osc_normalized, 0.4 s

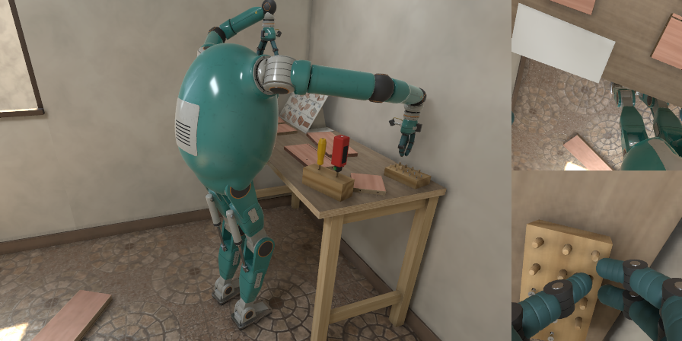R 574 -410 854, 0 1 -100, 98 18 0, 3, tips 0 -12 142, 12 8 144, -12 8 144. L 387 280 1189, 0 1 -100, 0 -100 -1, 126, tips 0 75 145, 12 -74 147, -12 -74 147. Base. Camera -673 -1029 1325, 55 73 -41, 80 -60 1

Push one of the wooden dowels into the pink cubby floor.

[0.010, -0.027, -0.023, 0.004, -0.008, -0.028, 0.79, 0.000, -0.041, 0.028, 0.000, 0.054, 0.021, 0.000, 0.054, 0.021, 0.000, 0.000, 0.000, 0.000, 0.000, 0.000, -1.00, 0.000, 0.000, 0.000, 0.000, 0.000, 0.000, 0.000, 0.000, 0.000, 0.000, 0.000, 0.000]
